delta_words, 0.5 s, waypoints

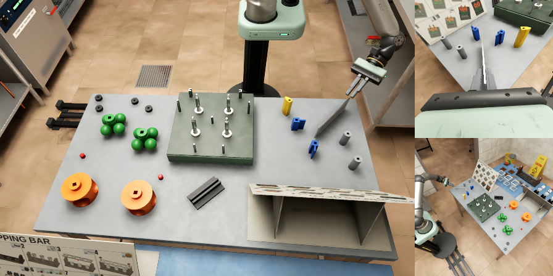R 481 813 742, -60 59 -55, -67 0 74, 9. Base. Camera 912, -6 82 57, 100 7 0

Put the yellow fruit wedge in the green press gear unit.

R left 10 up 18 near 1 tipnear 5 cw 7 tipright 8 open 35 B500501500
